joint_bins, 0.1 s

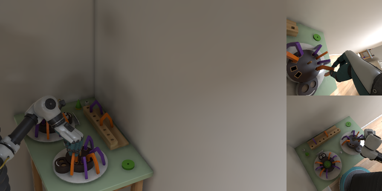R joints -12 4 118 -39 -103 65, 265 -359 127, -16 -8 -98, 21 -98 5, 0, tips 15 36 124, 17 56 126, 6 45 63, -10 43 56, -22 42 51. Torso joints 460. Base. Camera -668 -1060 1156, 77 35 -54, 45 -89 7

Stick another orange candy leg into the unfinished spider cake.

127 128 125 129 131 130 1 128 128 128 128 128 128 128 128 128 128 128 128 128 128 128 128 128 128 128
